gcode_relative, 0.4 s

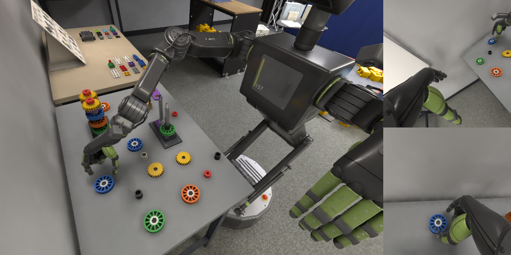R 716 -66 55, 19 36 -91, 88 -48 0, 36, tips 15 12 124, 15 82 125, 6 43 74, -10 41 66, -21 39 59. L 417 326 309, 0 0 -100, -100 0 0, 96, tips 15 12 123, 21 -106 124, 4 -106 125, -13 -107 122, -28 -104 102. Base. Camera 669 310 565, -42 -57 -71, -84 53 7

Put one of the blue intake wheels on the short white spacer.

T1 G91 G1 X4.6 Y8.4 Z-14.7 A0.0 B0.0 C0.0 S47.9
T1 M100 (thumb) -0.1 -8.5 -0.1
T1 M100 (index) -0.1 8.3 0.4
